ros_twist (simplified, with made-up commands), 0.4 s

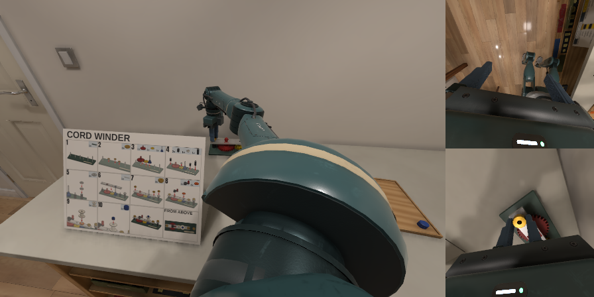R 400 -715 73, 0 1 -100, -2 -100 -1, 26. L 306 295 339, 0 0 -100, 0 -100 0, 110. Base. Head -66 34. Camera 65 -80 493, 34 -75 -56, -91 -41 0

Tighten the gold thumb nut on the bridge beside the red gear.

right_twist: {linear: {x: 0.002, y: -0.001, z: 0.002}, angular: {x: 0.02, y: 0.03, z: -2.04}}
right_gripper: {position: 0.016}
left_twist: {linear: {x: 0.000, y: 0.000, z: 0.000}, angular: {x: 0.00, y: 0.00, z: 0.00}}
left_gripper: {position: 0.110}
cmd_vel: {linear: {x: 0.000, y: 0.000}, angular: {z: 0.000}}
head: {pan: 0.00, tilt: 0.00}
